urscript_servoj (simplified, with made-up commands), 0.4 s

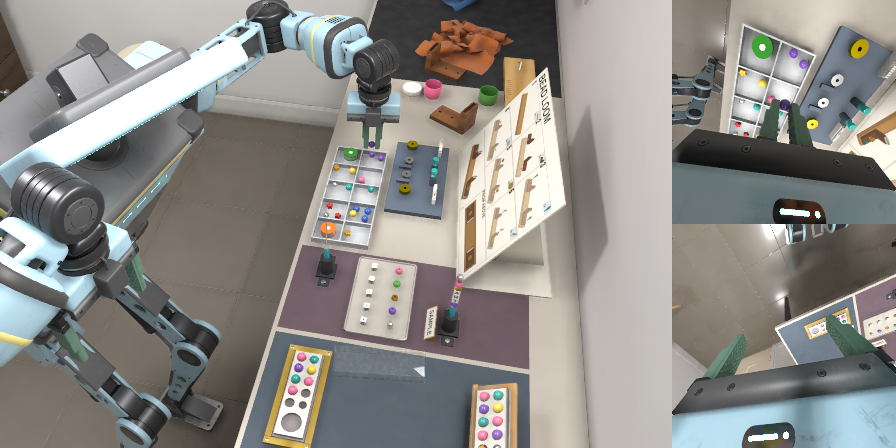R joints 154 52 -72 119 -47 115 -100, 325 -236 337, 0 0 -100, 0 100 0, 110. L joints 109 88 -70 111 92 -97 -46, 405 492 102, 1 0 -100, 94 35 1, 14. Torso joints 355. Base. Camera 790 -550 1031, -28 62 -73, 91 42 0
right: servoj([2.6890, 0.9155, -1.2653, 2.0800, -0.8235, 2.0035, -1.7467])
right: rq_move(0)
left: servoj([1.9003, 1.5421, -1.2252, 1.9435, 1.6129, -1.6965, -0.8086])
left: rq_move(222)
set_torso([0.355])
set_base([0.000, 0.000, 0.0000])

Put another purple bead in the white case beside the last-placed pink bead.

right: servoj([2.6925, 0.9147, -1.2635, 2.0767, -0.8213, 2.0064, -1.7467])
left: servoj([2.0145, 1.2699, -1.2342, 1.9916, 1.6397, -1.8045, -0.3520])
left: rq_move(232)
set_torso([0.353])
set_base([0.000, 0.000, 0.0001])
